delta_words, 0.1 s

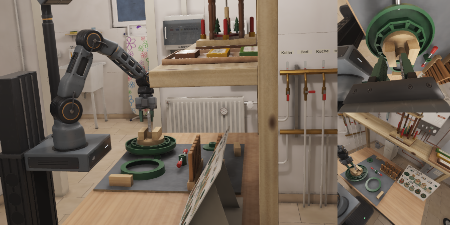R -134 493 2029, -2 96 -27, 100 0 -10, 36. Base. Camera 657, -1 22 97, 100 6 0

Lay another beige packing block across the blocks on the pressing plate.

R right 37 up 6 away 4 tipnear 2 ccw 9 open 40 B500500500
